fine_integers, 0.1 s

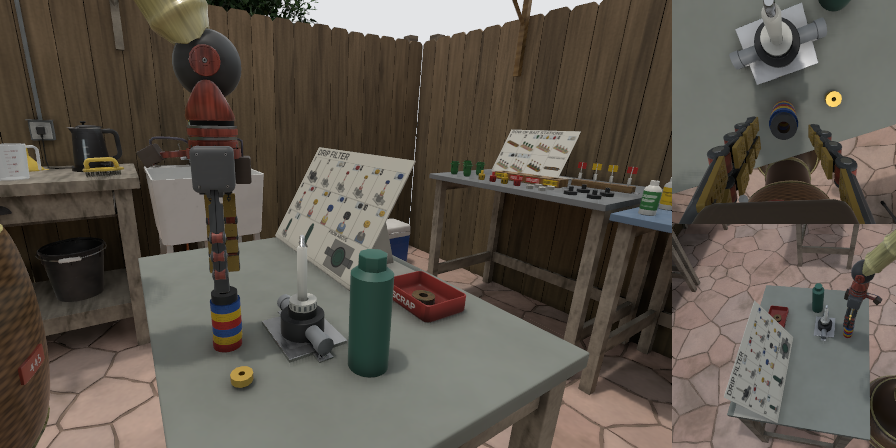R 469 -26 128, 0 0 -100, -6 -100 0, 62. Base. Camera 481 -540 338, 29 92 -27, 96 -29 2
46858,-2593,12785,31367,-952,0,6168,0,0,0

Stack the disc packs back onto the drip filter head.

46837,-2576,9232,31367,-948,15,6171,-4,-2,1
